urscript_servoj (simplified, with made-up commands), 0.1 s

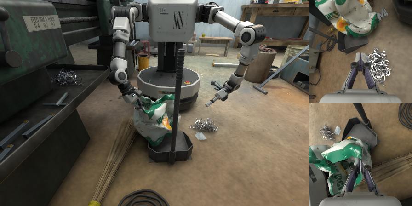R joints 91 -1 55 44 -46 94, 652 -127 284, -2 50 -86, 79 -52 -32, 1. L joints 78 29 94 95 -62 -64, 404 276 200, 36 -74 -57, -80 7 -59, 0. Torso joints 222. Camera 1303 -1 733, -85 -8 -52, -10 100 0
right: servoj([1.5894, -0.0198, 0.9603, 0.7740, -0.8043, 1.6491])
right: rq_move(253)
left: servoj([1.3554, 0.5121, 1.6391, 1.6655, -1.0787, -1.1104])
left: rq_move(255)
set_torso([0.222])

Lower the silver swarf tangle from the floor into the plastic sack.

right: servoj([1.5898, -0.0199, 0.9604, 0.7732, -0.8043, 1.6498])
right: rq_move(255)
left: servoj([1.3405, 0.5080, 1.6281, 1.6693, -1.0863, -1.1108])
